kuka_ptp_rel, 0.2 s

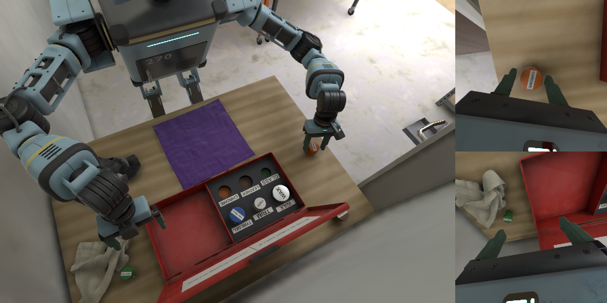R joints 123 39 -89 74 -95 83 -146, 663 -287 997, 27 1 -96, -3 100 1, 110. L joints 75 50 -41 91 62 -86 7, 590 367 859, 28 -10 -95, -32 -95 0, 58. Torso joints 404. Base. Camera 837 -153 1690, -39 23 -89, 42 91 5

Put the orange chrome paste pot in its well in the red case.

L: PTP_REL {A1 -0.40, A2 -0.35, A3 -0.20, A4 -0.44, A5 -0.43, A6 0.62, A7 -0.12}
